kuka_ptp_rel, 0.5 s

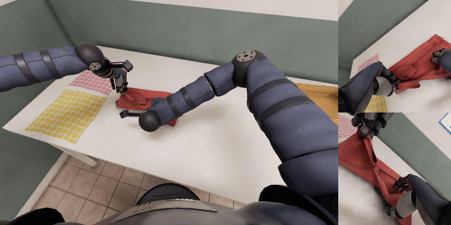R joints 87 5 -118 105 -145 92 -53, 501 15 26, 23 -6 -97, 94 -23 24, 55, tips 15 12 124, 21 82 126, 4 82 126, -13 83 122, -28 85 109. L joints 95 45 -101 104 70 -64 52, 556 158 124, -16 4 -99, -96 23 17, 0, tips 14 -41 125, 22 -51 126, 2 -49 125, -13 -47 122, -28 -48 109. Torso joints 659. Base. Head -5 55. Camera 122 -6 559, 57 -5 -82, -9 -100 0

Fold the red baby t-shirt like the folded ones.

R: PTP_REL {A1 0.94, A2 4.01, A3 -1.57, A4 4.43, A5 -1.49, A6 -0.19, A7 1.12}
R: GRIP(55.6)
L: PTP_REL {A1 -0.02, A2 -0.01, A3 0.00, A4 -0.05, A5 0.02, A6 0.02, A7 -0.04}
